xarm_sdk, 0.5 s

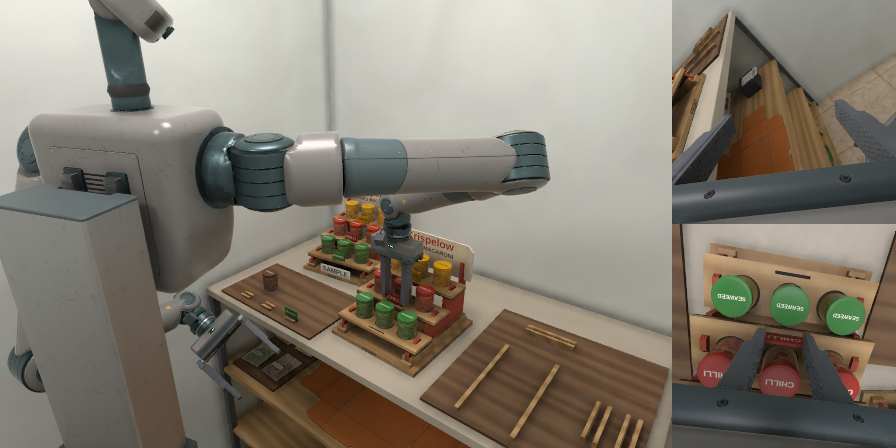R 456 -364 1004, 1 0 -100, 36 93 0, 48. L 209 -79 869, -15 -88 -44, -78 38 -50, 128. Base. Camera -537 -611 1629, 85 35 -38, 37 -93 -2
right.set_servo_cartesian([456.0, -363.9, 1004.5, 179.9, 0.4, 159.1])
right.set_gripper_position(319)
left.set_servo_cartesian([209.2, -79.3, 868.9, -131.3, -48.2, -156.5])
left.set_gripper_position(850)
base.move(0.0, 0.0, 0.0)

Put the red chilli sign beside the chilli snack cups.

right.set_servo_cartesian([456.3, -363.9, 1006.5, 179.8, 0.3, 159.1])
right.set_gripper_position(415)
left.set_servo_cartesian([209.3, -79.4, 868.9, -131.2, -48.2, -156.5])
base.move(0.1, 0.1, 0.0)
